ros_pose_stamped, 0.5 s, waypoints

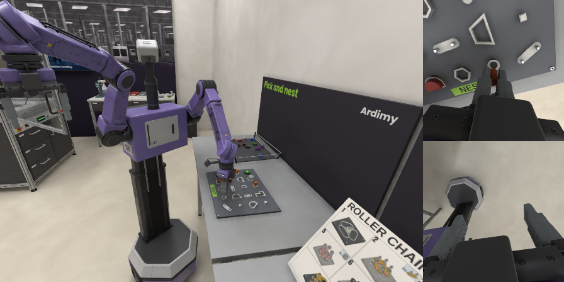R 349 -472 1369, 0 0 -100, 0 -100 0, 94. L 508 83 946, 0 -1 -100, 41 -91 0, 13. Base. Camera 996 -501 1515, -65 65 -39, 70 71 1
right_pose: {position: {x: 0.3493, y: -0.4718, z: 1.3689}, orientation: {x: 1.000, y: 0.000, z: 0.001, w: 0.000}}
right_gripper: {position: 0.0940}
left_pose: {position: {x: 0.5082, y: 0.0831, z: 0.9458}, orientation: {x: 0.978, y: 0.207, z: -0.003, w: 0.002}}
left_gripper: {position: 0.0128}
base: {forward: 0.0000, left: 0.0000, turn_left: 0.000}

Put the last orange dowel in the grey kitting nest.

right_pose: {position: {x: 0.3498, y: -0.4718, z: 1.3687}, orientation: {x: 1.000, y: -0.001, z: 0.001, w: 0.000}}
left_pose: {position: {x: 0.5092, y: 0.0826, z: 0.9273}, orientation: {x: 0.978, y: 0.207, z: -0.003, w: 0.002}}
left_gripper: {position: 0.0000}
base: {forward: 0.0001, left: -0.0001, turn_left: 0.000}
